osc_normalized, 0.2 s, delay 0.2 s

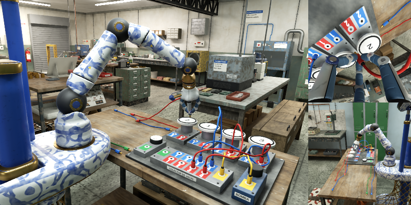R 553 -239 1036, 37 12 -92, 80 46 38, 10, tips 0 -14 143, 11 6 144, -11 5 144. Base. Camera -369 -773 1363, 74 62 -26, 65 -76 3

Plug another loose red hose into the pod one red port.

[-0.054, -0.246, -0.152, 0.087, -0.110, -0.098, 0.88, 0.000, 0.000, 0.000, 0.000, 0.000, 0.000, 0.000, 0.006, 0.000, 0.000, 0.000, 0.000]
